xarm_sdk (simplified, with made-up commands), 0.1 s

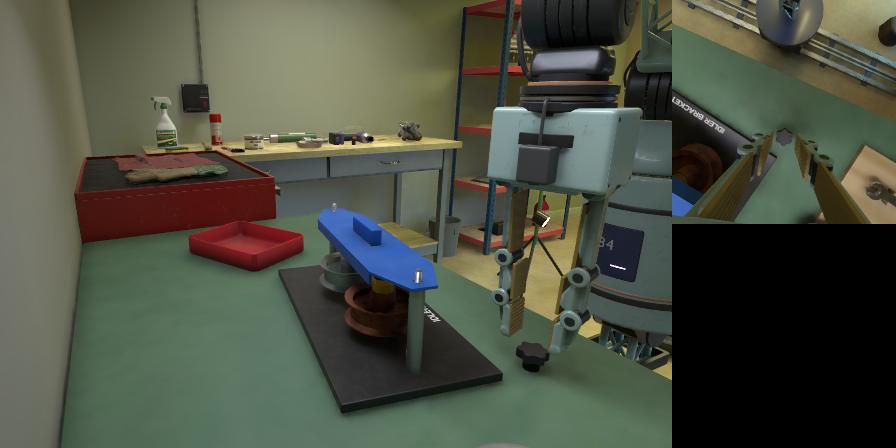R 701 261 62, 0 0 -100, -27 96 0, 44. Camera 1119 573 314, -43 -86 -28, -89 45 0
arm.set_servo_cartesian([701.1, 261.3, 62.3, 179.9, 0.2, -164.4])
arm.set_gripper_position(212)

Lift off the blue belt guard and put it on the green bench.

arm.set_servo_cartesian([706.0, 253.2, 104.4, 179.9, 0.0, -178.9])
arm.set_gripper_position(163)
